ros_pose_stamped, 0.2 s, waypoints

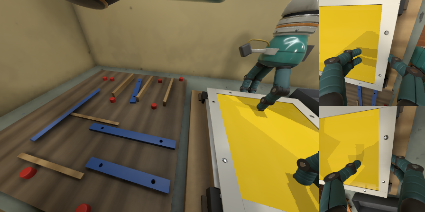R 471 -196 67, -22 2 -98, 97 -5 -22, 60, tips 0 -35 145, 12 43 147, -12 43 147. L 243 -185 67, 23 -2 -97, -97 6 -23, 58, tips 0 44 146, 12 -32 146, -12 -32 146. Base. Head 12 41. Camera 190 17 247, 74 15 -66, 20 -98 0
right_pose: {position: {x: 0.4711, y: -0.1961, z: 0.0672}, orientation: {x: -0.722, y: -0.683, z: 0.074, w: 0.082}}
right_gripper: {position: 0.0602}
right_thumb: {thumb_x: 0.0000, thumb_y: -0.0345, thumb_z: 0.1448}
right_index: {index_x: 0.0115, index_y: 0.0429, index_z: 0.1468}
right_middle: {middle_x: -0.0115, middle_y: 0.0427, middle_z: 0.1468}
left_pose: {position: {x: 0.2426, y: -0.1853, z: 0.0671}, orientation: {x: -0.681, y: 0.723, z: -0.086, w: 0.078}}
left_gripper: {position: 0.0585}
left_thumb: {thumb_x: 0.0000, thumb_y: 0.0438, thumb_z: 0.1456}
left_index: {index_x: 0.0115, index_y: -0.0317, index_z: 0.1458}
left_middle: {middle_x: -0.0115, middle_y: -0.0317, middle_z: 0.1458}
base: {forward: 0.0000, left: 0.0000, turn_left: 0.000}
head: {pan: 0.201, tilt: 0.722}

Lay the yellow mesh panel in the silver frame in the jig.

right_pose: {position: {x: 0.4691, y: -0.1973, z: 0.0646}, orientation: {x: -0.722, y: -0.684, z: 0.072, w: 0.078}}
right_gripper: {position: 0.0460}
right_thumb: {thumb_x: 0.0000, thumb_y: -0.0352, thumb_z: 0.1457}
right_index: {index_x: 0.0115, index_y: 0.0378, index_z: 0.1465}
right_middle: {middle_x: -0.0115, middle_y: 0.0378, middle_z: 0.1465}
left_pose: {position: {x: 0.2475, y: -0.1847, z: 0.0676}, orientation: {x: -0.683, y: 0.721, z: -0.085, w: 0.078}}
left_gripper: {position: 0.0466}
left_thumb: {thumb_x: 0.0000, thumb_y: 0.0380, thumb_z: 0.1454}
left_index: {index_x: 0.0115, index_y: -0.0358, index_z: 0.1463}
left_middle: {middle_x: -0.0115, middle_y: -0.0357, middle_z: 0.1463}
head: {pan: 0.201, tilt: 0.721}
